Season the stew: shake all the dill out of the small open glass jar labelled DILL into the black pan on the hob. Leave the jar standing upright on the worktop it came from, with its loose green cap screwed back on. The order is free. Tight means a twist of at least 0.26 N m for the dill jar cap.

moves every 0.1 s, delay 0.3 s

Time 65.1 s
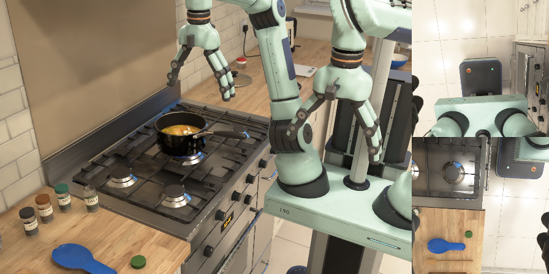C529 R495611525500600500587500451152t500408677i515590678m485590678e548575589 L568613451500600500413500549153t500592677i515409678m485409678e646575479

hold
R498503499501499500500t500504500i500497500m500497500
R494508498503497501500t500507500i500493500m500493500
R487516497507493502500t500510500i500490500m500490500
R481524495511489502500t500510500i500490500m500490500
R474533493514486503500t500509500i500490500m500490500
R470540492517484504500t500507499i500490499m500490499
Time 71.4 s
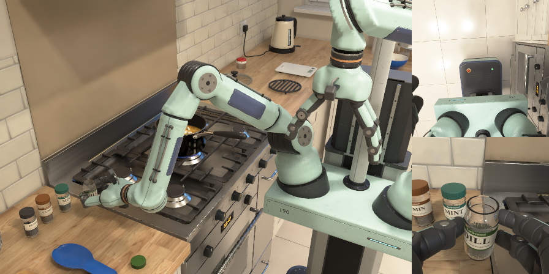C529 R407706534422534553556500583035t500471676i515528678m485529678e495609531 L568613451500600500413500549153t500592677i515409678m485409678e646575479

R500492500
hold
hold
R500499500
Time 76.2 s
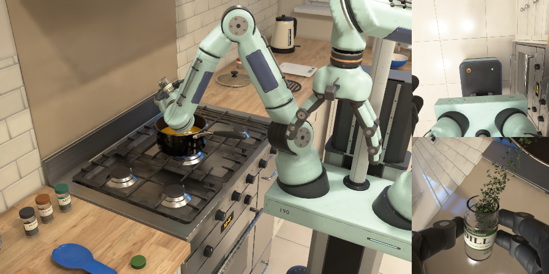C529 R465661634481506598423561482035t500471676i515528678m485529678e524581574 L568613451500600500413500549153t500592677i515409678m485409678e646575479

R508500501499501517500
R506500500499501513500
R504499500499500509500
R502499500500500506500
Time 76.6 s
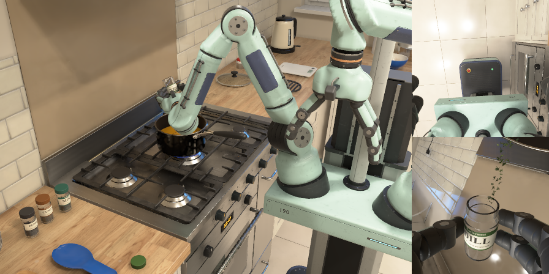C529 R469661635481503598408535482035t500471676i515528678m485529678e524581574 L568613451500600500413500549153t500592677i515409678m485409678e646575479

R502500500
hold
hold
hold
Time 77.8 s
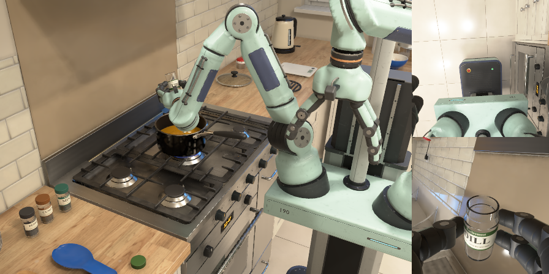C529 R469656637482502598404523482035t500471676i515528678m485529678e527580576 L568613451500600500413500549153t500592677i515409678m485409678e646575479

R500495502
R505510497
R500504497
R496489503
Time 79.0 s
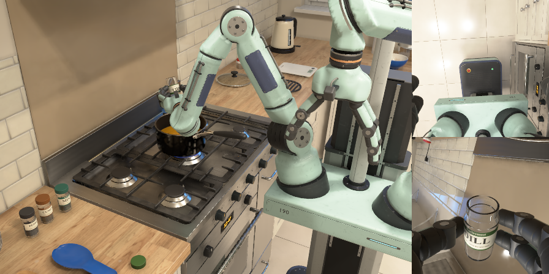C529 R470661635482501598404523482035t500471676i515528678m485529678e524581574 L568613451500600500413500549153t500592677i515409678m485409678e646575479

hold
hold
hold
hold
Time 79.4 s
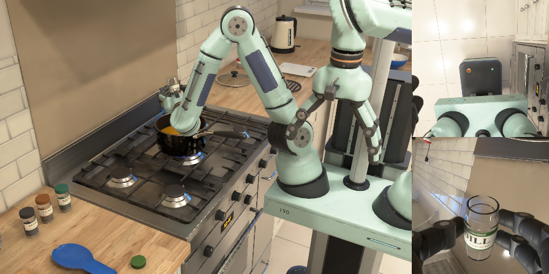C529 R470661635482502598404523482035t500471676i515528678m485529678e524581574 L568613451500600500413500549153t500592677i515409678m485409678e646575479

hold
hold
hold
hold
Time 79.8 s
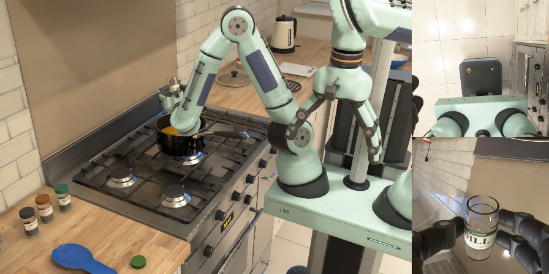C529 R470661635482502598404523482035t500471676i515528678m485529678e524581574 L568613451500600500413500549153t500592677i515409678m485409678e646575479

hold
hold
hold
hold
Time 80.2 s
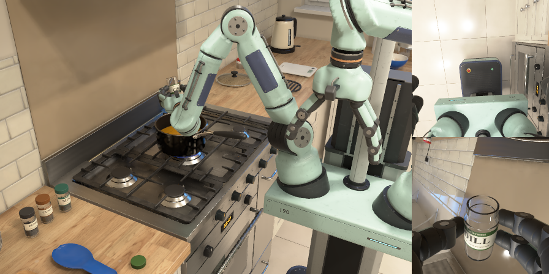C529 R470661635482502598404523482035t500471676i515528678m485529678e524581574 L568613451500600500413500549153t500592677i515409678m485409678e646575479

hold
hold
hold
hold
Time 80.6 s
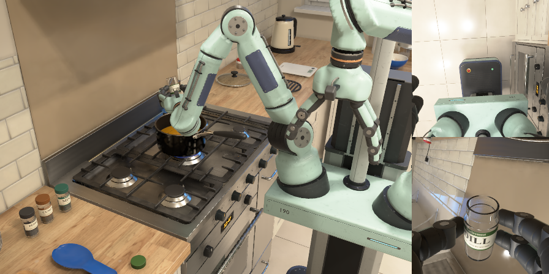C529 R470661635482502598404523482035t500471676i515528678m485529678e524581574 L568613451500600500413500549153t500592677i515409678m485409678e646575479

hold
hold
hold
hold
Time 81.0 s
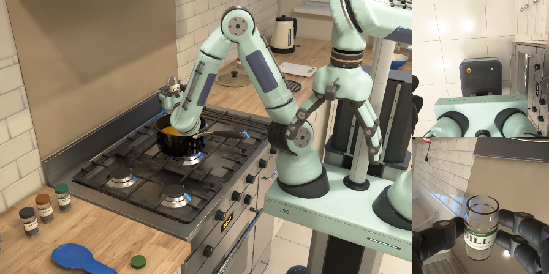C529 R470661635482502598404523482035t500471676i515528678m485529678e524581574 L568613451500600500413500549153t500592677i515409678m485409678e646575479

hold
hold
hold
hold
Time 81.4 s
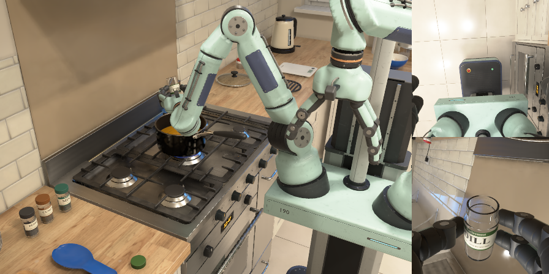C529 R470661635482502598404523482035t500471676i515528678m485529678e524581574 L568613451500600500413500549153t500592677i515409678m485409678e646575479

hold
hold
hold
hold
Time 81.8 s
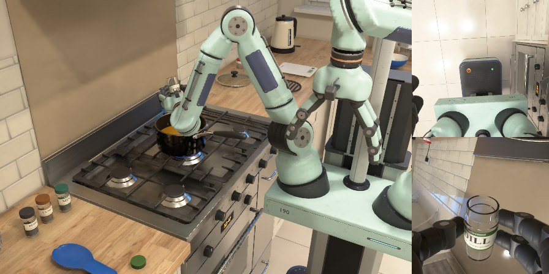C529 R470661635482502598404523482035t500471676i515528678m485529678e524581574 L568613451500600500413500549153t500592677i515409678m485409678e646575479

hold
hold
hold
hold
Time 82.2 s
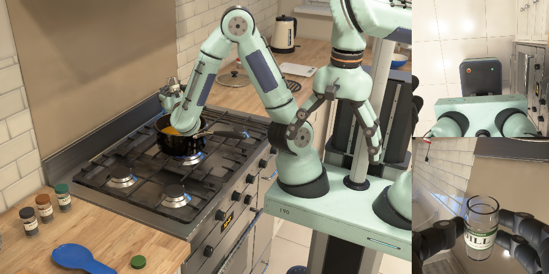C529 R470661635482502598404523482035t500471676i515528678m485529678e524581574 L568613451500600500413500549153t500592677i515409678m485409678e646575479

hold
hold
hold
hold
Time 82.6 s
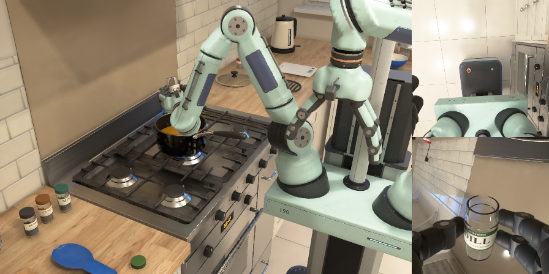C529 R470661635482502598404523482035t500471676i515528678m485529678e524581574 L568613451500600500413500549153t500592677i515409678m485409678e646575479

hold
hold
R499497495500499496500
R497495488501499490500
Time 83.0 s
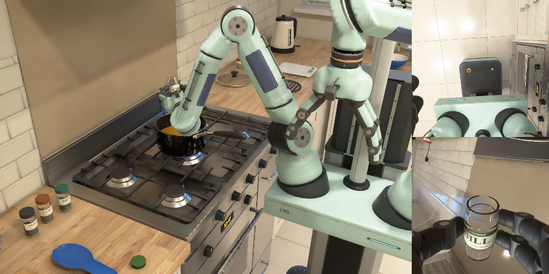C529 R470661635482502598404523482035t500471676i515528678m485529678e524581574 L568613451500600500413500549153t500592677i515409678m485409678e646575479

R495493477502498483500
R492492468502498476500
R490492462503498471500
R489492459503497469500
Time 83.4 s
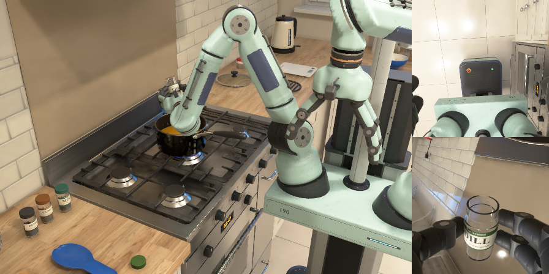C529 R470659632481503598407532481035t500471676i515528678m485529678e525580574 L568613451500600500413500549153t500592677i515409678m485409678e646575479

R488494457503497467500
R488496456503497466500
R487499454504497465500
R487501453504496464500e486506481
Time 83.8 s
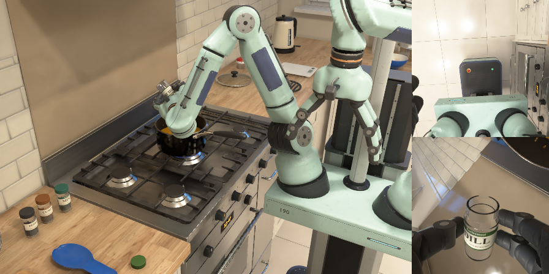C529 R465656616479508597429567479035t500471676i515528678m485529678e527579573 L568613451500600500413500549153t500592677i515409678m485409678e646575479

R487502452505495464500
R487503452507493465500
R487505451509490466500
R487507450512487468500
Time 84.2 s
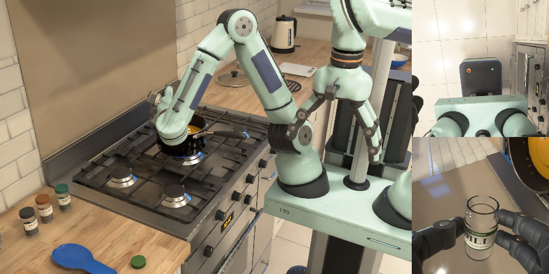C529 R461656598480513597466592480035t500471676i515528678m485529678e523581566 L568613451500600500413500549153t500592677i515409678m485409678e646575479

R488508451514484469500
R489509452515481470500
R490511453515480471500
R489512453515479472500e498505478
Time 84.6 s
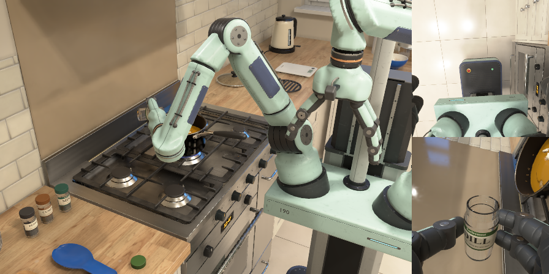C529 R454659575471512595522597495035t500471676i515528678m485529678e517584553 L568613451500600500413500549153t500592677i515409678m485409678e646575479

R489513453515479472500e499504483
R489515454515479472500
R489516455515479472500
R489518455515479471500
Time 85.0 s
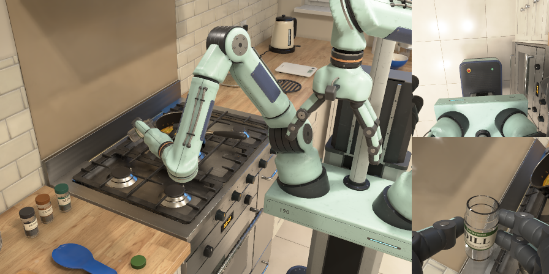C529 R449663555449509585557578527035t500471676i515528678m485529678e516587542 L568613451500600500413500549153t500592677i515409678m485409678e646575479

R489520456514479472500
R489522457514480472500
R490526458513482475500
R489531458510485479500e491512487
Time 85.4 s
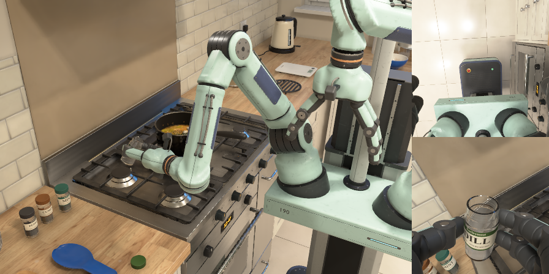C529 R444670538432515572569546556035t500471676i515528678m485529678e516588535 L568613451500600500413500549153t500592677i515409678m485409678e646575479

R489537461507488484500e486519480
R490544464504492490500e483526471
R492548470502496495500e483532466
R494548478e484534468
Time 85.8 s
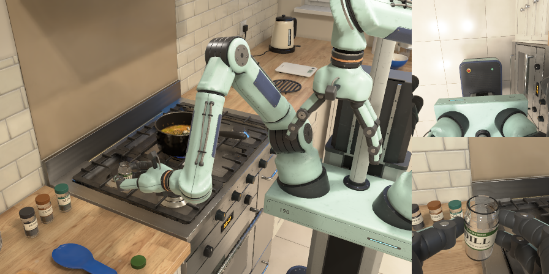C529 R440681519424529557562509578035t500471676i515528678m485529678e515591530 L568613451500600500413500549153t500592677i515409678m485409678e646575479

R496542486e486531475
R499533493e489524483
R500524497
R500515499
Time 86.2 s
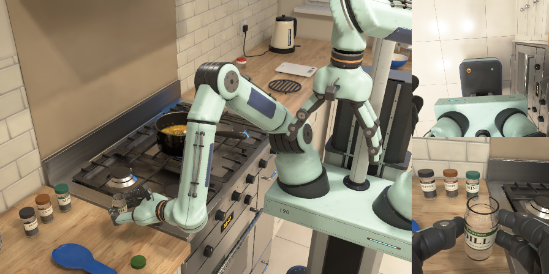C529 R436703506423534554557499582035t500471676i515528678m485529678e508604517 L568613451500600500413500549153t500592677i515409678m485409678e646575479

R500508500
R500505500
hold
hold
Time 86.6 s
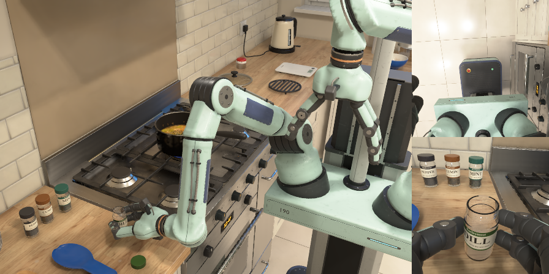C529 R436712504423534554557500582035t500471676i515528678m485529678e504612511 L568613451500600500413500549153t500592677i515409678m485409678e646575479

hold
R500500500t500516495i500488497m500487497 L497503502499502502500t500497500i500503500m500503500
Rt500502500i500499500m500499500 L493508504498504504500t500493500i500507500m500507500
Rt500499500i500501500m500501500 L487515508497506507500t500491500i500509500m500509500
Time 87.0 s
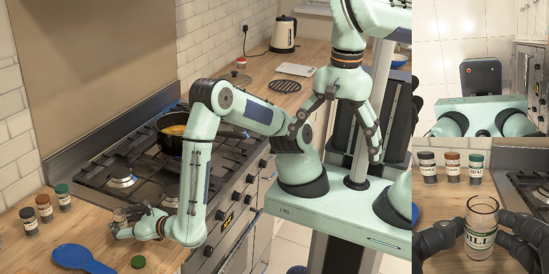C529 R435713504423534553557500582035t500471676i515528678m485529678e504613510 L568613451500600500413500549153t500592677i515409678m485409678e646575479

L482521511496508511500t500490500i500510500m500510500
Rt500500499 L478524513495510513500t500491500i500510500m500510500
R501500500t500500499i500500499m500501500 L476525515495511514500t500492500i500510500m500510500
R503499498t500496500i500504500m500504500 L475527515495512515500t500494500i500510500m500510500
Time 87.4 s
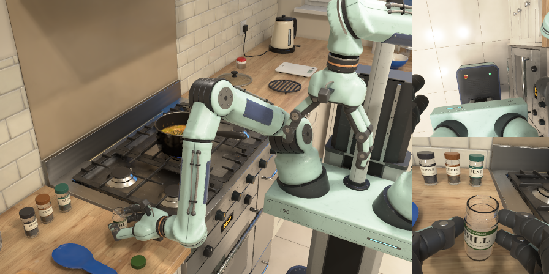C529 R435713504423534553557500582038t500469676i515530678m485530678e504613511 L565617453495600498416497554146t500585677i515417678m485417678e649574480

R506497495t500491500i500509500m500509500 L475528515494512516500t500494500i500511500m500511500
R510494490498501500500t500488501i500512500m500511500 L475529515494512516500t500494500i500511500m500511500
R514490486495504498500t500489501i500511500m500510500 L475529515494512516500t500493500i500511500m500511500
R515488484493506497500i500506500 L474530514494513516500t500492500i500511500m500511500
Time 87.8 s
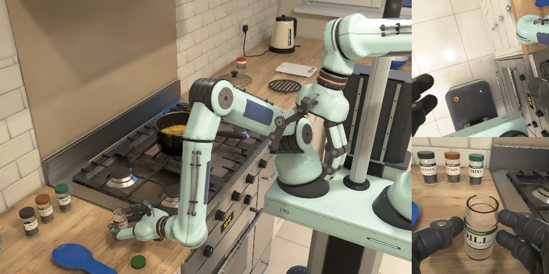C529 R436713504423534553557500582044t500466676i515533678m485533678e504613510 L553629459473596493428485568120t500574677i515431678m485431678e657572481

R515487482489510495500t500497500 L475531514494513516500t500492500i500511500m500511500
R515487481485513494500i500501500 L475531514495512516500t500492500i500504500m500504500
R511487482482515492500e496489520 L475531513495512515500t500491500i500505500m500505500
R508488484480516491500e492491523 L475531513494512515500t500491500i500504500m500504500
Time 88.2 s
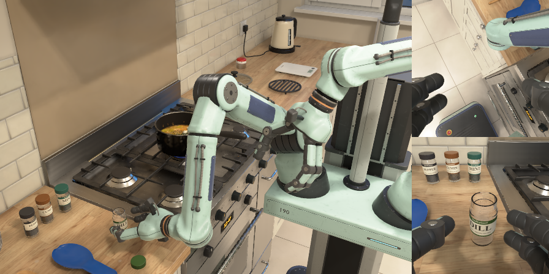C529 R441710499426539555560503580066t500455677i515544678m485543678e507610510 L543639464454588491443479580101t500566677i515443678m485443678e663572481

R506489486479518491500 L476531513494512515500t500491500
R505489486479518491500 L477531512494512515500t500495499i500507499m500507499
R505490485479517491500 L477532511495512515500t500500499i500501500m500501500
R504491485479516491500 L477531512495512515500t500499500
